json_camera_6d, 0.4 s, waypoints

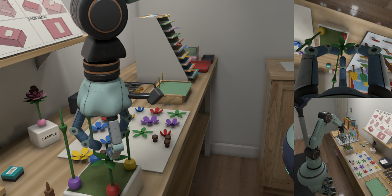R -75 98 504, 0 91 42, -56 34 -75, 21, tips 0 -19 132, 16 9 133, -17 9 133. Base. Camera 1236, -7 -93 -36
{"arm": {"position": [-0.075, 0.098, 0.504], "rotation": [0.828, 0.238, -0.508, -0.561, 0.344, -0.753], "gripper": 0.021, "thumb": [0.000, -0.019, 0.132], "index": [0.016, 0.009, 0.133], "middle": [-0.017, 0.009, 0.133]}, "base": [0.000, 0.000, 0.000]}

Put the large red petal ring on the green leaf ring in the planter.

{"arm": {"position": [-0.058, 0.040, 0.540], "rotation": [0.851, 0.219, -0.477, -0.525, 0.363, -0.770], "gripper": 0.056, "thumb": [0.000, -0.036, 0.137], "index": [0.031, 0.018, 0.138], "middle": [-0.032, 0.018, 0.138]}, "base": [0.000, 0.000, 0.000]}
